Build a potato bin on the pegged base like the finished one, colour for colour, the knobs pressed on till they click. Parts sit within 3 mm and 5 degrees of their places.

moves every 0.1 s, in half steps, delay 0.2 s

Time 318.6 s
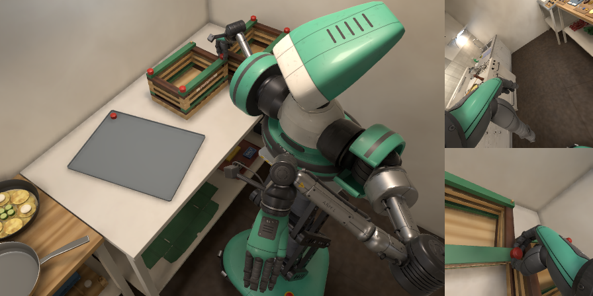C551 R494767603500600501460499592020t515529624i524565625m506565625r490540563l479539557e539760515 L513699334500600500533500594096t515512623i521394624m504394625r487393622l472396602e592684322

Rt502517495m500492497r500500497l500500498
Rt501512496i499493498m500494497
R499498499t500504499i499498499m500498499r500500501l500501500
R499500499t500499500i500501500m500501500l500500501
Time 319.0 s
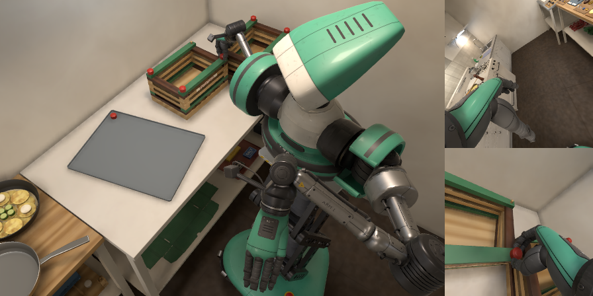C551 R494767603500600501460499592020t515529624i524564625m506564625r490540559l479540554e539760515 L513699334500600500533500594096t515512623i521394624m504394625r487393622l472396602e592684322

Rt500499500i500502500m500502500
Rt500498500i500502500m500502500
Rt500498500i500502500m500502500
R500502500t500495500i500505500m500506500r500500501l501500501
Rt500494500i500505500m500506500r500500502l501499502
Rr500501503l501499503
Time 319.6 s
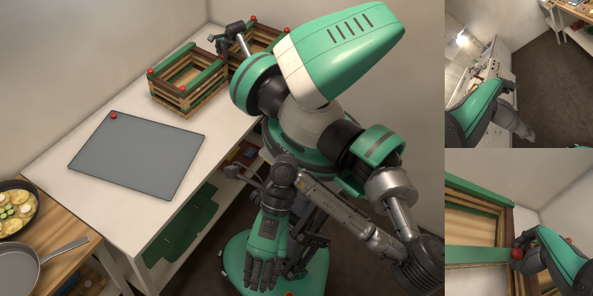C551 R494766603500600502460498592025t514527624i524567625m506567625r490540561l478540555e539760515 L514699334500600500533500594096t515512623i521394624m504394625r487393622l472396602e592684322

R501498499t501498500r500501503
R500486500r500500502l500500502
R496468499r500500502l500500502
R473458489500494500500
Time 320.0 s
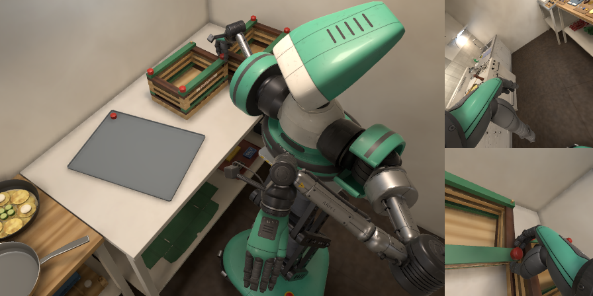C551 R494767602500600501460499592036t514521624i524572625m506573625r490541564l479539557e539760515 L514699334500600500533500594096t515512623i521394624m504394625r487393622l472396602e592684322

R438462476500488500500
R409476464500484500500
R390488458500480500500
R383496454500478500500
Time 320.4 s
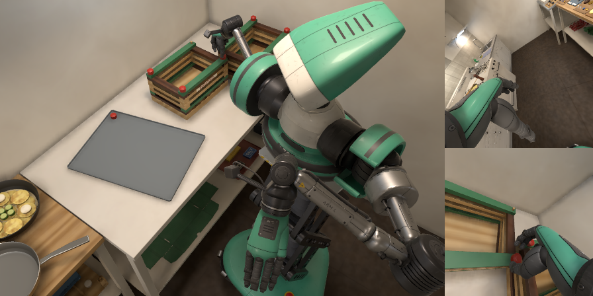C551 R488759600500600501456499590036t515521624i524572625m506573625r490541566l479539559e537758519 L514699334500600500533500594096t515512623i521394624m504394625r487393622l472396602e592684322

R383500454500478500500
R386500453500480500500
R386498453500480500500
R386498453500478503500
